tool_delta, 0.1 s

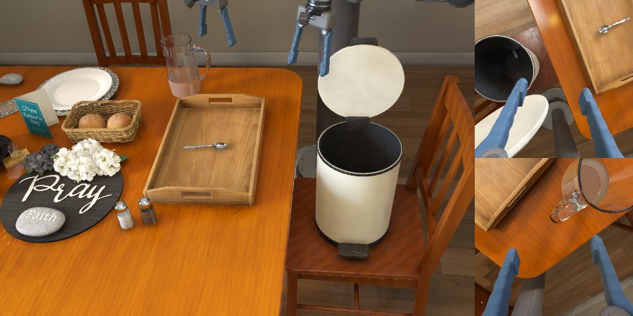R -140 780 1510, 0 100 0, -76 0 65, 124. L 137 721 1186, -17 98 -12, -76 -5 65, 92. Camera 1743, -6 66 74, 100 9 0

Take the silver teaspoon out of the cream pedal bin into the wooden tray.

R500500500500500500500 L463462459506495477500
